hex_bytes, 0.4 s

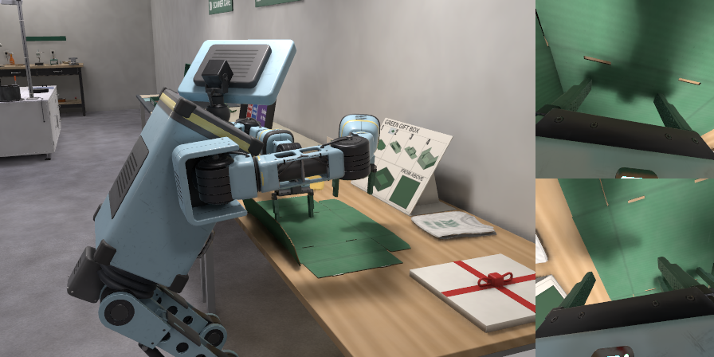R 263 485 1552, -4 100 -1, -95 -4 -31, 110. L 82 588 1614, 7 98 -20, 94 0 33, 110. Base. Camera 1404, 0 27 96, 100 1 0

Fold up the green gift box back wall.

80080080080080080000080B7DA832800800800000800800800
